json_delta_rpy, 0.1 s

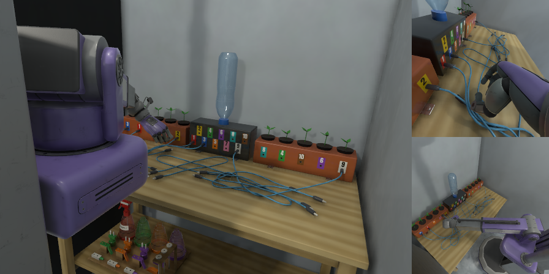R 683 176 63, 42 -8 -90, -25 -97 -3, 8, tips 17 28 104, 18 67 105, 7 36 84, -8 31 76, -18 31 67. Base. Camera -306 -406 444, 89 35 -30, 38 -92 5

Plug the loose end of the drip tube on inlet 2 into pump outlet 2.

{"arm": {"position": {"x": -1.3, "y": -1.1, "z": -7.0}, "rotation": {"roll": -0.1, "pitch": -0.3, "yaw": -0.5}, "grip": 0.08, "middle": {"middle_x": -0.5, "middle_y": 0.0, "middle_z": 1.3}, "little": {"little_x": -0.2, "little_y": 0.7, "little_z": 1.0}}}
